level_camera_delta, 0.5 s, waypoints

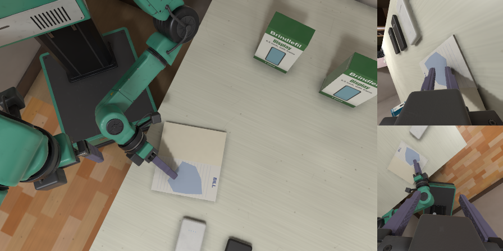R -194 572 54, 0 100 0, -94 0 -35, 80. L -45 927 70, 58 66 -47, -52 75 42, 19. Camera 958, 1 98 21, 100 -1 0

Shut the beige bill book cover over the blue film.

R500500500500500500500 L492488506500500500505
